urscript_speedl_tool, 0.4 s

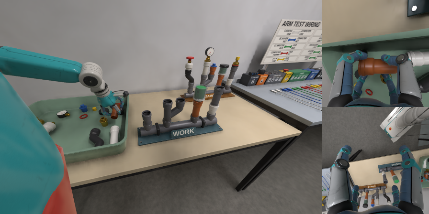R 352 -68 143, 0 100 0, -73 0 68, 126, tips 0 -73 123, 72 0 123, 0 72 123, -72 0 123. L -231 314 450, 6 94 34, 75 18 -63, 47, tips 0 26 122, 32 0 122, 0 -34 122, -27 0 122. Base. Head 43 33. Camera 397, 0 55 84, 100 0 0

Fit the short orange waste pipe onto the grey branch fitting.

speedl(in_tool([0.000, 0.000, 0.000, 0.00, 0.00, 0.00]), a=5) # right
rq_move(0) # right
set_thumb([0.000, 0.000, 0.000]) # right
set_index([0.000, 0.000, 0.000]) # right
set_middle([0.000, 0.000, 0.000]) # right
set_ring([0.000, 0.000, 0.000]) # right
speedl(in_tool([0.026, 0.033, -0.064, 0.28, 0.65, 0.08]), a=5) # left
rq_move(190) # left
set_thumb([0.000, 0.000, 0.000]) # left
set_index([0.000, 0.000, 0.000]) # left
set_middle([0.000, 0.000, 0.000]) # left
set_ring([0.000, 0.000, 0.000]) # left
set_base([0.000, 0.000, 0.000])
set_head([0.00, 0.00])
